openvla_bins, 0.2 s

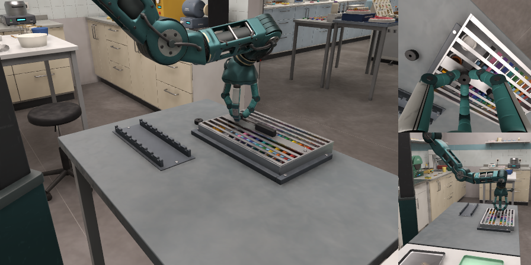R 112 -54 936, 1 91 42, 68 30 -67, 21, tips 0 -19 152, 16 9 152, -17 10 152. Base. Camera 402, -2 -91 -42

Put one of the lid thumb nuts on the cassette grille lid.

128 130 129 128 97 114 12 128 128 128 128 128 128 128 128 128 128 128 128
